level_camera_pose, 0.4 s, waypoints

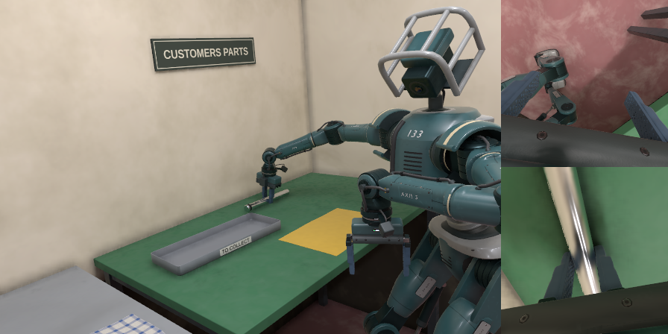R 24 555 1783, -13 98 12, 71 18 -69, 27. L 256 473 891, 0 100 0, -96 1 27, 110. Base. Camera 571, -2 22 98, 100 10 0
R506639696487598512571518431027 L564618473500600500404501527110 B500500500

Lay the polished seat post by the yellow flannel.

R507628692487598512571518431000 L564618473501600500403501526059
